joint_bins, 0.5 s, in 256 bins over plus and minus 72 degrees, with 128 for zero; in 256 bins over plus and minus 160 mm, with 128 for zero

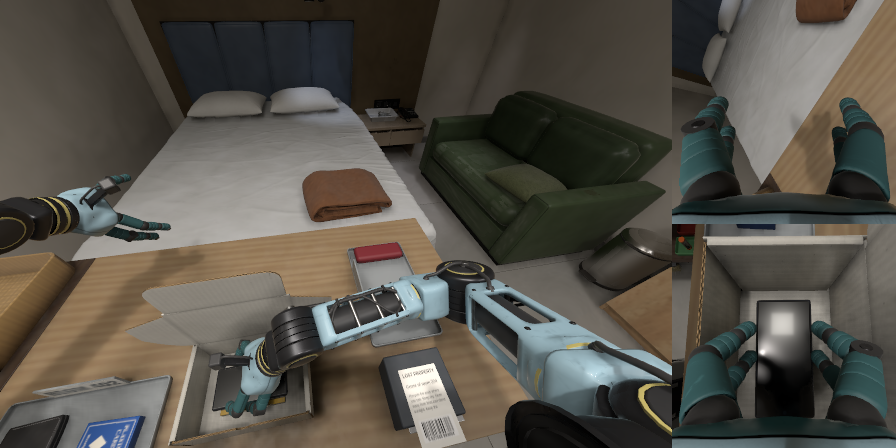R joints 54 15 -90 118 48 -63 102, 260 149 838, 0 57 -82, 100 0 0, 56, tips 19 -36 131, 19 36 131, -19 40 131, -19 -40 131. L joints 47 82 -40 113 71 -46 58, 580 347 1047, 79 -19 -58, -59 -48 -65, 112, tips 19 66 131, 19 -66 131, -19 -66 131, -19 66 131. Torso joints 667. Base. Camera 133 -13 1370, 70 -13 -70, -18 -98 0

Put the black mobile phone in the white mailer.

127 128 127 126 127 130 127 206 128 114 128 128 142 128 128 145 137 128 110 137 128 128 128 128 128 128 128 255 128 128 128 128 128 128 128 128 128 128 128 128 128 128 128 128
